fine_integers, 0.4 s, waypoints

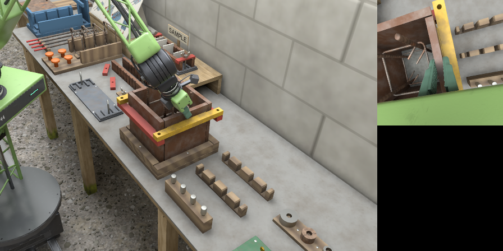R 888 23 199, 29 38 -88, 81 -59 1, 14. Base. Camera 1168 -975 950, -21 77 -61, 95 30 5
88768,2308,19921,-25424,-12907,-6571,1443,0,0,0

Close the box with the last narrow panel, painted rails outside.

88752,2352,19880,-25454,-12935,-6540,2963,9,-1,3
